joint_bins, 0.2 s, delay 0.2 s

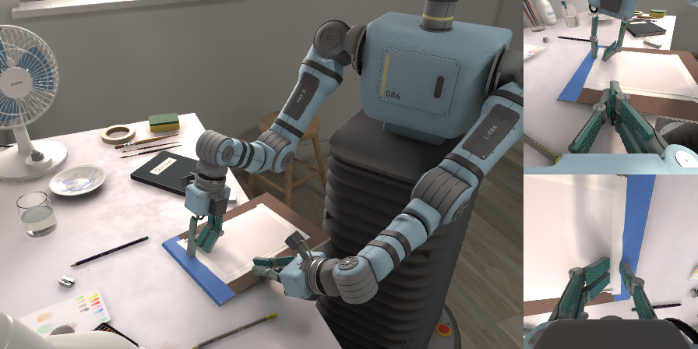R joints 30 13 93 10 -109 -78, 477 -290 772, 25 -5 -97, 94 -21 26, 34. L joints 49 -16 32 53 -79 86, 472 -131 785, -9 -88 -46, -99 10 -1, 0. Torso joints 246. Camera 1026 258 1459, -69 -48 -55, -57 82 -1

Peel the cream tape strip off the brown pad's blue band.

126 128 131 128 127 129 67 127 128 130 128 127 129 0 128
